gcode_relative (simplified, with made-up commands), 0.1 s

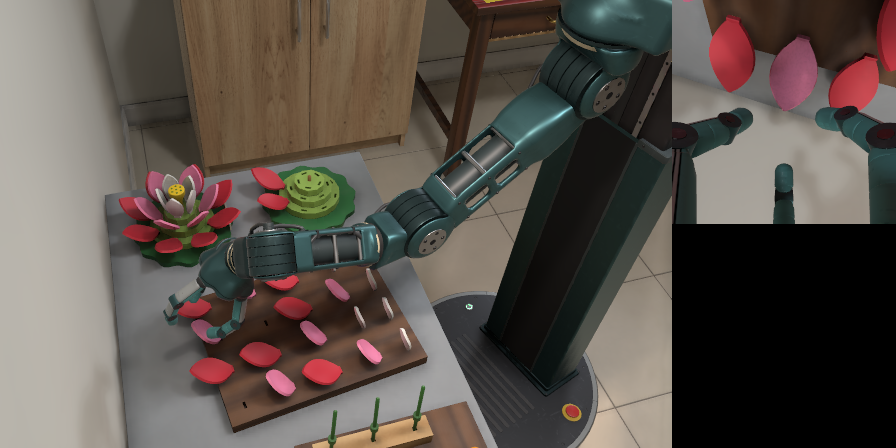R 712 -149 121, 54 -18 -82, 45 89 10, 64, tips 0 -40 153, 35 20 153, -35 20 153. Base. Camera 913 504 1057, -40 -55 -74, -83 56 3

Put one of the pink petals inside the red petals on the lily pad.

G91 G1 X-0.1 Y0.0 Z-5.1 A-0.3 B0.4 C0.0 S63.9
